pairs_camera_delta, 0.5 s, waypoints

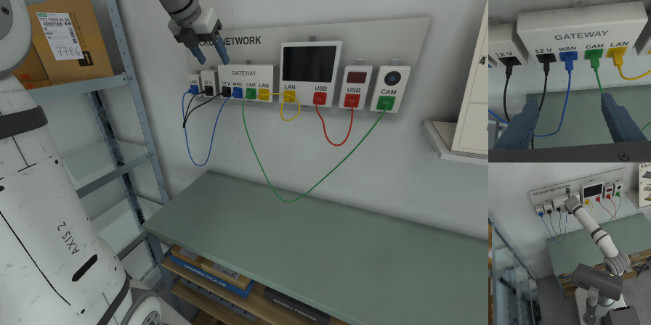R -83 -280 587, 32 36 88, 89 20 -41, 66. Base. Camera 549, -4 -87 -49

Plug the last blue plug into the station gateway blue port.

done
